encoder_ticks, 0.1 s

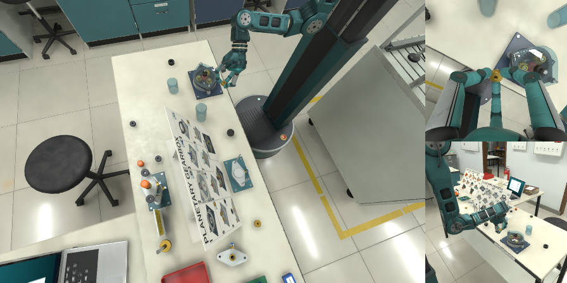R joints 17 -2 101 44 -91 76, 427 -14 99, 30 0 -96, -9 -100 -2, 20, tips 0 -18 152, 15 9 151, -16 9 151. Torso joints 842. Base. Camera 749 447 787, -21 -31 -93, -90 43 6
2242,2023,3191,2547,1012,2911,20,0,-18,152,15,9,151,-16,9,151,842,0,0,2048

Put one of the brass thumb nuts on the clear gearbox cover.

2331,2072,3156,2517,914,2854,5,0,-4,144,-1,-1,142,2,-1,141,842,0,0,2048
